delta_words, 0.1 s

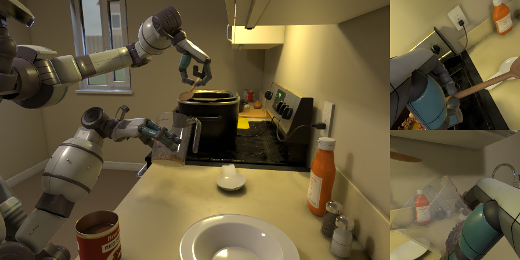R -85 255 752, 80 60 0, 39 -52 -76, 102, tips 20 -1 153, 29 125 155, 5 119 155. L 2 89 980, -4 100 7, -99 -5 10, 0, tips 24 -45 133, 28 -68 135, 9 -55 79. Camera 393, 0 26 97, 100 0 0

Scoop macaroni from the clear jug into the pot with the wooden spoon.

R right 4 up 11 near 25 tipnear 9 ccw 1 tipleft 2 close 16t503529500i500485503m501489500 L left 1 near 1t504483492i503518489m500500501
